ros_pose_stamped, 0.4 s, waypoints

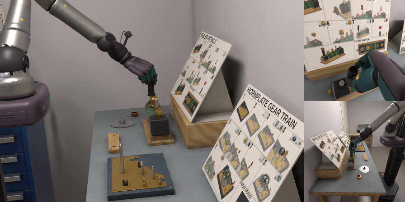R 525 276 188, 29 39 -88, 80 -60 0, 10, tips 16 29 124, 16 64 126, 7 45 62, -10 43 56, -22 41 51. Base. Camera 416 -1392 584, 6 96 -27, 99 -8 -6
pose: {position: {x: 0.5246, y: 0.2763, z: 0.1876}, orientation: {x: -0.867, y: -0.432, z: -0.223, w: 0.112}}
gripper: {position: 0.0103}
thumb: {thumb_x: 0.0156, thumb_y: 0.0288, thumb_z: 0.1243}
index: {index_x: 0.0156, index_y: 0.0635, index_z: 0.1257}
middle: {middle_x: 0.0067, middle_y: 0.0448, middle_z: 0.0624}
ring: {ring_x: -0.0101, ring_y: 0.0434, ring_z: 0.0557}
little: {little_x: -0.0217, little_y: 0.0415, little_z: 0.0507}
base: {forward: 0.0000, left: 0.0000, turn_left: 0.000}

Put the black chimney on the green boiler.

pose: {position: {x: 0.5292, y: 0.2964, z: 0.1840}, orientation: {x: -0.868, y: -0.430, z: -0.221, w: 0.110}}
gripper: {position: 0.0000}
thumb: {thumb_x: 0.0172, thumb_y: 0.0505, thumb_z: 0.1169}
index: {index_x: 0.0190, index_y: 0.0414, index_z: 0.1176}
middle: {middle_x: 0.0066, middle_y: 0.0450, middle_z: 0.0632}
ring: {ring_x: -0.0102, ring_y: 0.0437, ring_z: 0.0554}
little: {little_x: -0.0214, little_y: 0.0415, little_z: 0.0507}
base: {forward: 0.0000, left: -0.0001, turn_left: 0.000}
